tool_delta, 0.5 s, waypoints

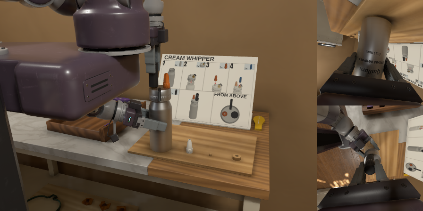R -21 160 807, 0 100 0, 35 0 94, 29. L -4 340 806, 93 34 15, -16 0 99, 76. Base. Camera 447, -1 33 94, 100 2 0

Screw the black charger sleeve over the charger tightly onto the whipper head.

R500499502500500615490 L500500500500500500490 B500500500
